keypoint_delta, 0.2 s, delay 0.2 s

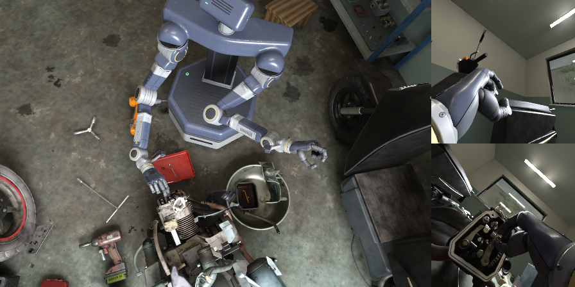R -85 1297 255, 40 43 -81, 38 -88 -29, 16, tips 15 31 124, 23 63 125, 6 61 125, -10 41 65, -22 39 60. L 511 964 315, 57 -4 -82, -40 86 -32, 12, tips 18 -28 106, 17 -66 108, 6 -43 74, -10 -40 66, -22 -39 60. Base. Camera 1641, 10 92 37, 99 -11 0

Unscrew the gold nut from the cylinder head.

R501500501525499510474500486t500500500i500500500m500500500r500499500l501500499 L500500500498504498502497501t500500500i500500500m500499499r500500500l500500500 B500500500
